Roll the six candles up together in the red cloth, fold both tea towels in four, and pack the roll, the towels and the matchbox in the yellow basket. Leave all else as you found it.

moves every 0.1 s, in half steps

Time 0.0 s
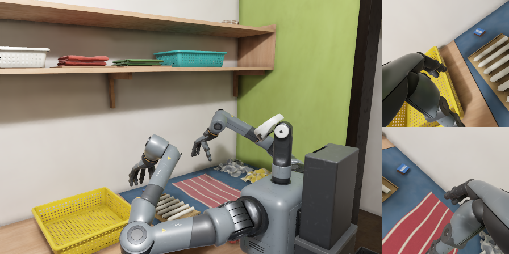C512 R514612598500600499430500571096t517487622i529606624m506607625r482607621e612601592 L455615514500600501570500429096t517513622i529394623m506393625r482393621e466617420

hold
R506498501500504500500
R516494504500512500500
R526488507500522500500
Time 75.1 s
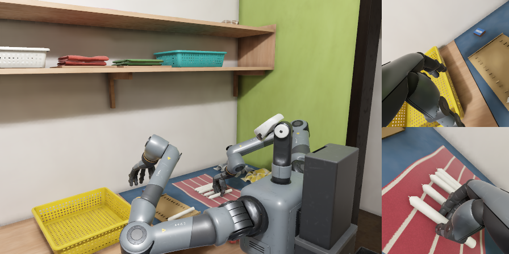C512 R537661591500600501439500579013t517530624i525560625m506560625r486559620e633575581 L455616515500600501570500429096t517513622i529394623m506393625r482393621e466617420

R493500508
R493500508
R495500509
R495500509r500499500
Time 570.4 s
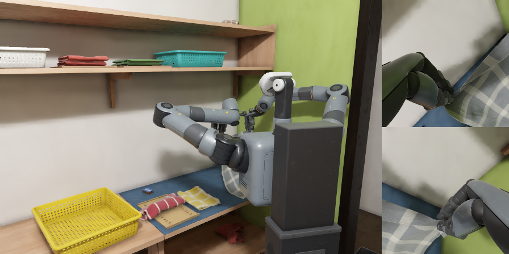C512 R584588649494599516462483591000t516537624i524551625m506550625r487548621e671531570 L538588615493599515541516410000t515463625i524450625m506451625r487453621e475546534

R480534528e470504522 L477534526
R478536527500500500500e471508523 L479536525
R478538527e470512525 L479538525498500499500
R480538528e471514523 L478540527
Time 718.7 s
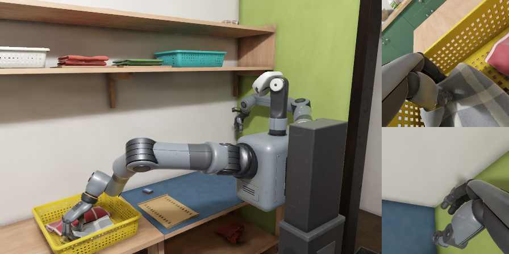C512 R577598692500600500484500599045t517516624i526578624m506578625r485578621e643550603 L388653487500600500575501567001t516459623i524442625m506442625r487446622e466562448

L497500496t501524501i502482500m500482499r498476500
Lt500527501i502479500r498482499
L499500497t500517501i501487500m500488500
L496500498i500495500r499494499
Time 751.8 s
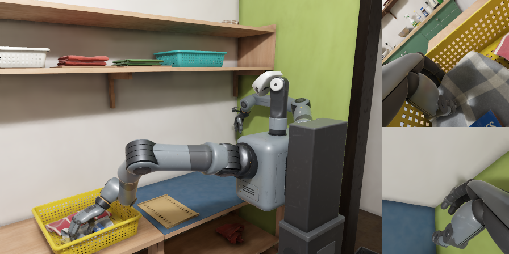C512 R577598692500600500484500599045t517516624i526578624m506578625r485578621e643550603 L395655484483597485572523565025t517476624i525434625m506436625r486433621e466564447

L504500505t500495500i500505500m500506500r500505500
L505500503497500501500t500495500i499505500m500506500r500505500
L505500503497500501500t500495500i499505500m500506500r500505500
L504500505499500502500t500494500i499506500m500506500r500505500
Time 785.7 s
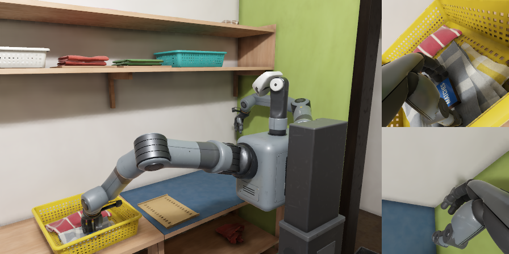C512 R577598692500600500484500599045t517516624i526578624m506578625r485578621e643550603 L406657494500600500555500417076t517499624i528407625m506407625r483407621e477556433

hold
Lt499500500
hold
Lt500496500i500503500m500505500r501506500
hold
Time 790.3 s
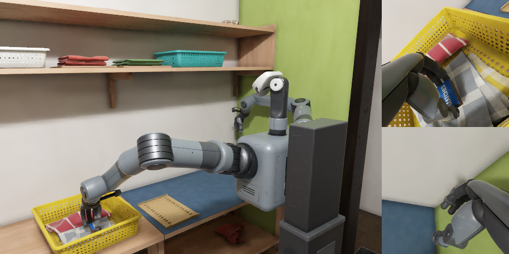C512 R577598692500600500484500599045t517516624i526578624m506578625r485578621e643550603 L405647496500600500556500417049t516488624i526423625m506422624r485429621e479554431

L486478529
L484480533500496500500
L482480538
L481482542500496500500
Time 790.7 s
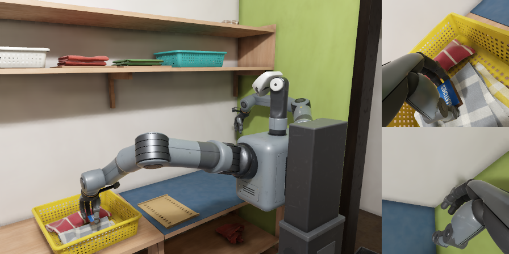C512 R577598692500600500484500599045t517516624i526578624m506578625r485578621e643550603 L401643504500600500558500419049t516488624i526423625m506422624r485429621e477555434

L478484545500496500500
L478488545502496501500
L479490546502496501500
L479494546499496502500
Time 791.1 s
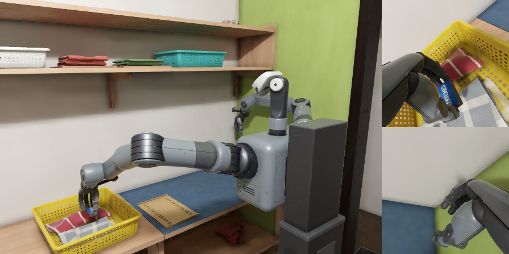C512 R577598692500600500484500599045t517516624i526578624m506578625r485578621e643550603 L397640513500600501560500420049t516488624i526423625m506422624r485429621e472556439

L478496545499496502500
L478498545500496500500
L477500542e480504541
L479504539500498500500e482502540
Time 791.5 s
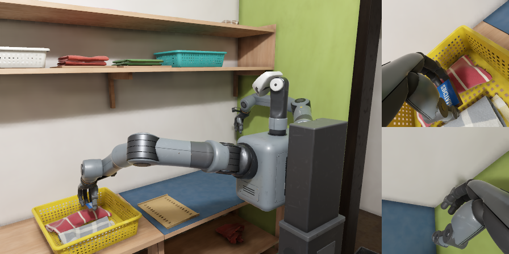C512 R577598692500600500484500599045t517516624i526578624m506578625r485578621e643550603 L392640523501600500563500422049t516488624i526423625m506422624r485429621e467558448

L480506537501498503500
L483510532499496502500
L484510530
L485510528
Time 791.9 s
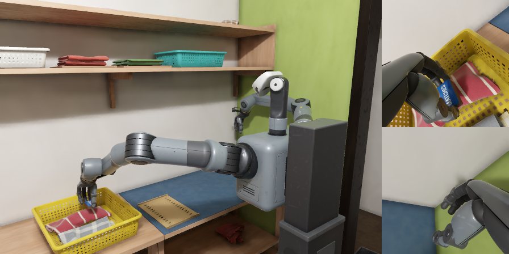C512 R577598692500600500484500599045t517516624i526578624m506578625r485578621e643550603 L388641531500600500564500423049t516488624i526423625m506422624r485429621e464560456

L487510525502498501500
L488510521
L490508518500498500500
L491508516500498500500
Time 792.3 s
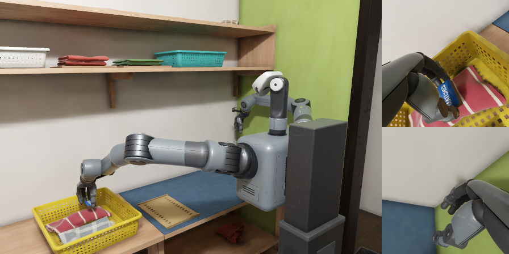C512 R577598692500600500484500599045t517516624i526578624m506578625r485578621e643550603 L385644536500600500565500424049t516488624i526423625m506422624r485429621e462562461

L493508512
L495506509499498502500
hold
L499500502500498500500
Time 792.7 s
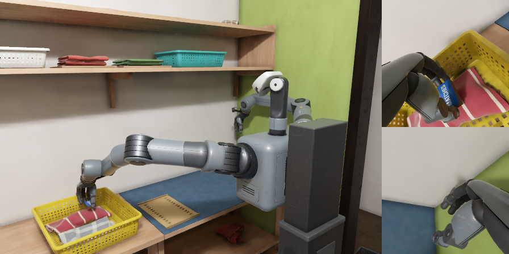C512 R577598692500600500484500599045t517516624i526578624m506578625r485578621e643550603 L384645538500600500566500425049t516488624i526423625m506422624r485429621e461563464

hold
hold
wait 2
L500502500
L500504500
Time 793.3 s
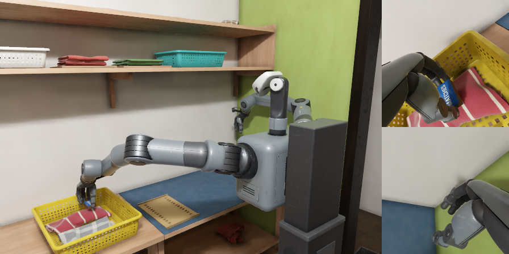C512 R577598692500600500484500599045t517516624i526578624m506578625r485578621e643550603 L384645538500600500567500426049t516488624i526423625m506422624r485429621e461563464

L500506500
L500506500
L501506498
L501504498
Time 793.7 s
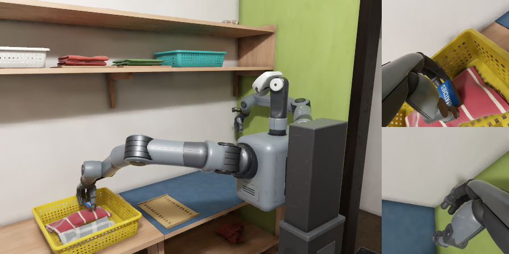C512 R577598692500600500484500599045t517516624i526578624m506578625r485578621e643550603 L384646538500600500567500426049t516488624i526423625m506422624r485429621e461563464

L500504500
L500506500
L500506500
L500506500
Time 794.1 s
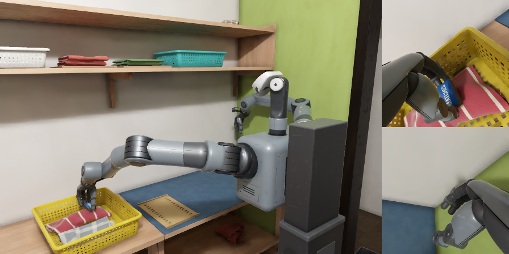C512 R577598692500600500484500599045t517516624i526578624m506578625r485578621e643550603 L384648538500600500567500426049t516488624i526423625m506422624r485429621e461564465

L500506500
hold
L502504501
L502506501
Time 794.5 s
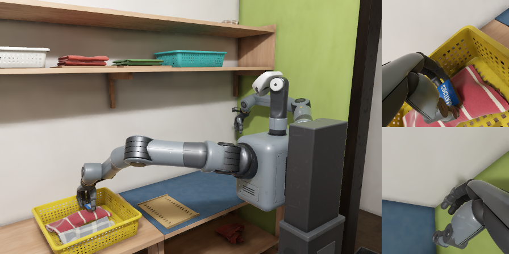C512 R577598692500600500484500599045t517516624i526578624m506578625r485578621e643550603 L384649538500600500567500426049t516488624i526423625m506422624r485429621e461564465

L500506500
L500506500
L500506500
L501504498
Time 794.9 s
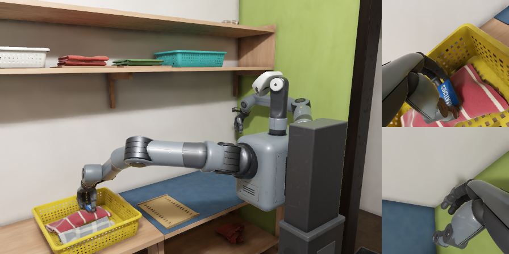C512 R577598692500600500484500599045t517516624i526578624m506578625r485578621e643550603 L384650538500600500567500426049t516488624i526423625m506422624r485429621e461565466

L501504498
hold
L500502500
hold
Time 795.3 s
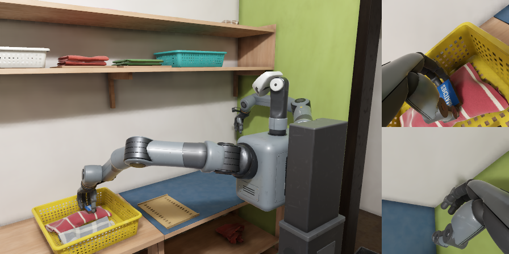C512 R577598692500600500484500599045t517516624i526578624m506578625r485578621e643550603 L384651538500600500567500426049t516488624i526423625m506422624r485429621e461565466

hold
Lt500494500i500504500m500502500
Lt500498500i500501500m500501500
Lt500501500i500499500m500499500r500499500
Lt500501500i500499500m500499500r500498500
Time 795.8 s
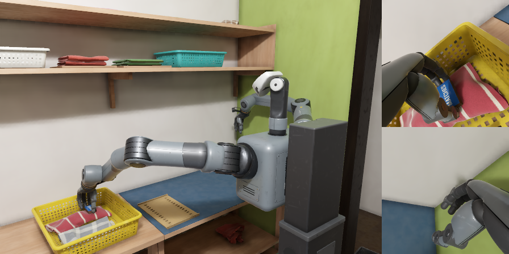C512 R577598692500600500484500599045t517516624i526578624m506578625r485578621e643550603 L384651538500600500567500426050t516489624i526422625m506422624r485429621e461565466

Lt500502500i500498500m500498500r500497500
Lt500502500i500497500m500497500r500497500
Lt500505500i501493500m500493500r499493500
Li501493500m500493500r499487500
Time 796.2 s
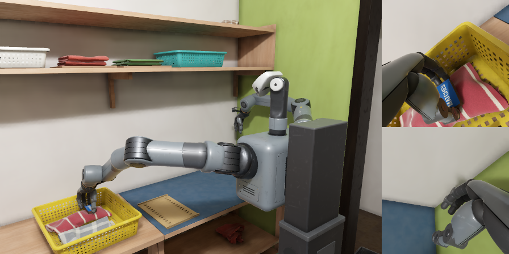C512 R577598692500600500484500599045t517516624i526578624m506578625r485578621e643550603 L384651538500600500567500426057t516492624i527418625m506418624r485425621e461565466

Lt501502500
Lr499493500
hold
hold
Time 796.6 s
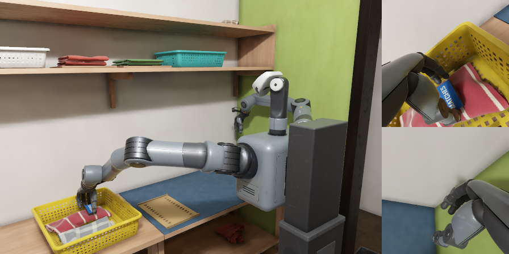C512 R577598692500600500484500599045t517516624i526578624m506578625r485578621e643550603 L384651538500600500567500426064t517494624i527413625m506413624r484413621e461565466

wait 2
L500498500
hold
L500496500
hold
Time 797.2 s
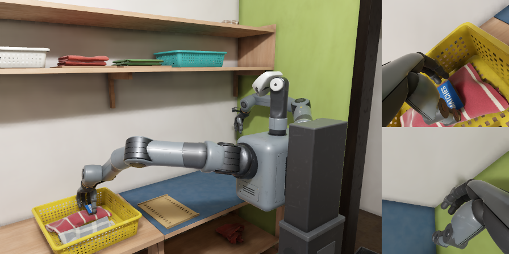C512 R577598692500600500484500599045t517516624i526578624m506578625r485578621e643550603 L384651538500600500567500426064t517494624i527413625m506413624r484413621e461565466

hold
hold
L500496500
L501490498
L501482498e505486496
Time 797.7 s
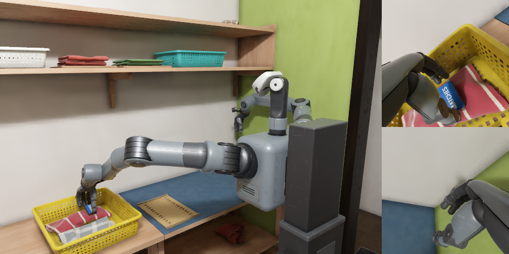C512 R577598692500600500484500599045t517516624i526578624m506578625r485578621e643550603 L384649538500600500567500426064t517494624i527413625m506413624r484413621e461565465

L501478498
L501476498
L501478498
L501482498
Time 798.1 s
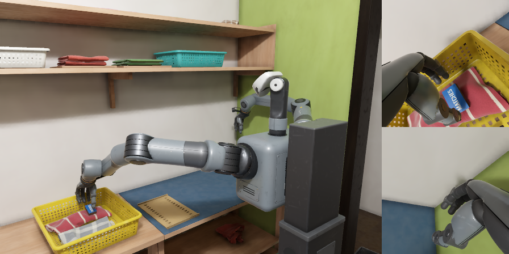C512 R577598692500600500484500599045t517516624i526578624m506578625r485578621e643550603 L384644538500600500567500426064t517494624i527413625m506413624r484413621e461562464

L500488500
L500492500
hold
hold
hold
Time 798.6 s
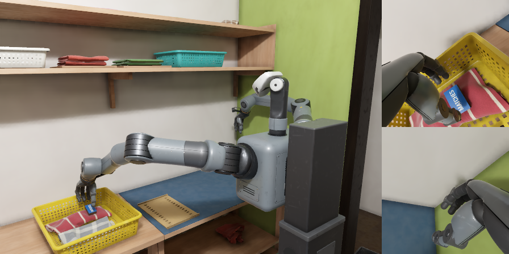C512 R577598692500600500484500599045t517516624i526578624m506578625r485578621e643550603 L384643538500600500567500426064t517494624i527413625m506413624r484413621e462562463

L500498496t500494500i500504500m500506500r501506500
L500496491502498501500t500489500i499510500m500511500r501510500
L501494485t500497500i500501500m500501500r500505500
L503492479t500492499i500504499m500501499r500504500
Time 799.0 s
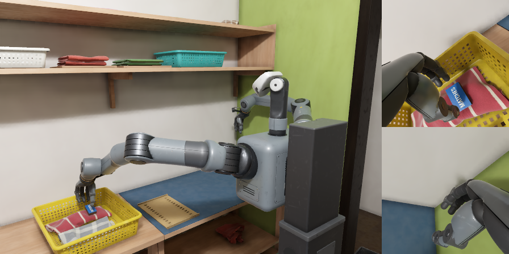C512 R577598692500600500484500599045t517516624i526578624m506578625r485578621e643550603 L384642536499600501567501426050t517487624i527420625m506420625r485421621e462561461

L503490474502500501500t500498500i500504500m500503500r500503500
L501490469502498501500t500497500
L503492465502498501500i500501500m500499500
L505492462t500491499i500504499m500501500
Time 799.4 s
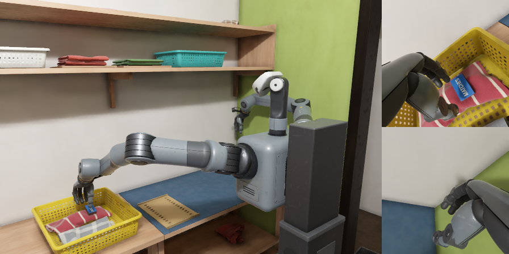C512 R577598692500600500484500599045t517516624i526578624m506578625r485578621e643550603 L385640529498600502568502427044t517484624i526423625m506422624r485424621e464560455

L506494460502500501500t500499500i500501500m500502500
L507496463502498501500t500496500i500504500
L507500463502498501500t500503500i500499500
L509504464
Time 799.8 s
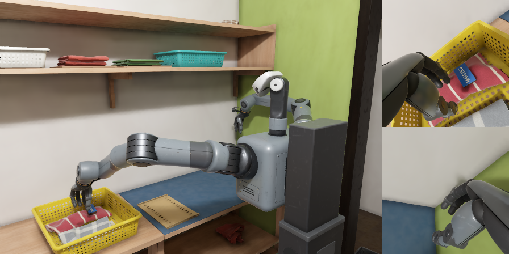C512 R577598692500600500484500599045t517516624i526578624m506578625r485578621e643550603 L386639521497600503569504428038t517480623i526426625m506424624r485424621e467558448

L509508466502500501500
L510512469
L509514471502498501500
L510514474
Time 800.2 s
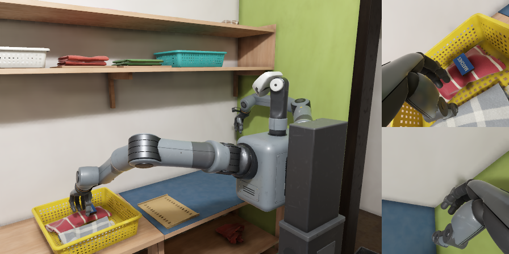C512 R577598692500600500484500599045t517516624i526578624m506578625r485578621e643550603 L388642513496600504569506428042t517482623i526424624m506424624r485424621e469558443

L511514476502500501500
L509514480502500501500
L508512482502500501500
L508510486502500501500
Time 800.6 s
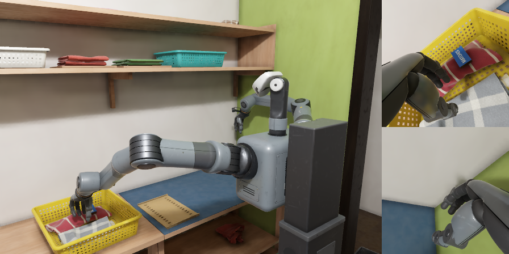C512 R577598692500600500484500599045t517516624i526578624m506578625r485578621e643550603 L390645509495600506569507428042t517482623i526424624m506424624r485424621e471557440

L505508491502498501500
L503506495
L502504496502500501500
hold
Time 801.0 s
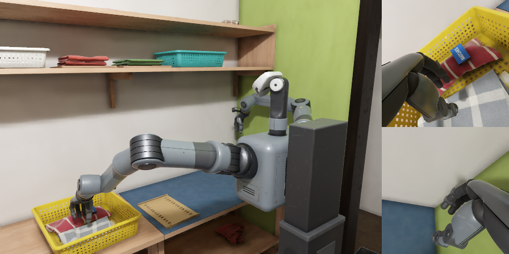C512 R577598692500600500484500599045t517516624i526578624m506578625r485578621e643550603 L390646508495600507570509429042t517482623i526424624m506424624r485424621e472557439

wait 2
L500502500
L500506500
L500512500
L500516500
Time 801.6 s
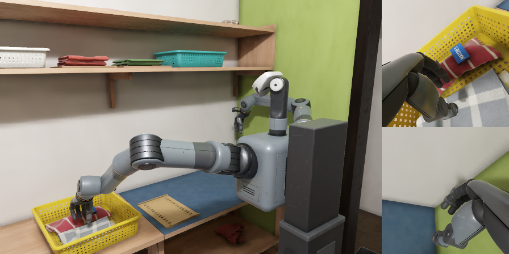C512 R577598692500600500484500599045t517516624i526578624m506578625r485578621e643550603 L390648508494600507569509429042t517482623i526424624m506424624r485424621e471558440

L501520498
L501520498
L501518498
L500516500
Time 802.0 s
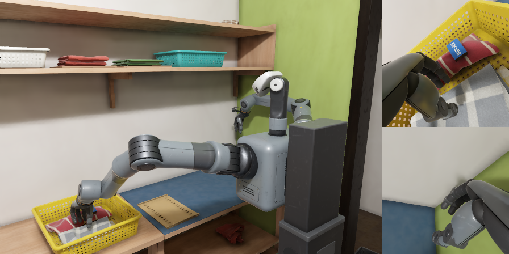C512 R577598692500600500484500599045t517516624i526578624m506578625r485578621e643550603 L390652508495600507570509429042t517482623i526424624m506424624r485424621e470559441

L500516500
L501518498
L501518498
L501516498
